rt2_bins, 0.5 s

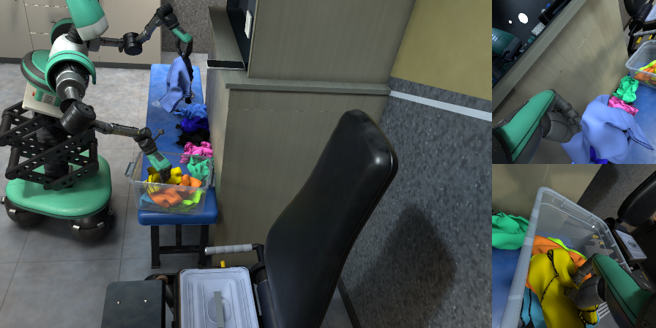R 461 -436 105, 1 1 -100, 66 -75 0, 1, tips 19 35 125, 21 52 126, 8 50 125, -12 45 120, -28 87 110. L 623 6 493, 1 0 -100, -82 58 -1, 0, tips 15 -36 125, 21 -50 125, 5 -50 126, -13 -48 122, -27 -49 109. Base. Camera 248 -1902 1300, 31 75 -59, 95 -30 11

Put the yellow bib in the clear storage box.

0 128 128 127 128 128 128 255 128 128 128 128 128 128 128 128 128 128 128 128 128 128 128 128 128 128 128 128 128 255 128 128 128 128 128 128 128 128 128 128 128 128 128 128 128 128 128 128
